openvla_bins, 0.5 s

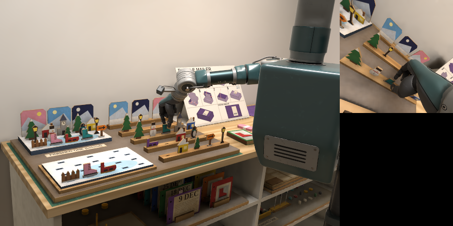R -13 42 1355, -1 95 31, -57 -26 78, 6, tips 15 32 124, 15 63 125, 6 44 75, -10 40 66, -21 39 60. Base. Camera 1280, 6 -96 -27

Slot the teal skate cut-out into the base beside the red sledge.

127 143 132 127 128 129 1 128 132 128 128 124 128 128 128 128 128 128 128 128 128 128 128 128 128
